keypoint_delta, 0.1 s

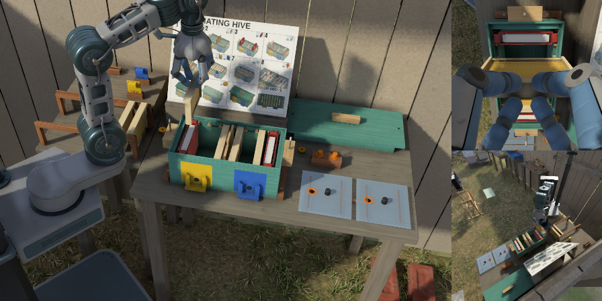R -75 868 1162, 0 100 0, 83 0 56, 22, tips 0 -21 156, 21 0 157, 0 20 157, -20 0 156. Base. Camera 1223, 1 70 71, 100 -2 0

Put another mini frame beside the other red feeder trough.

R512533495514500507489500491t500517491i474500485m500473484r526500485 B500500500
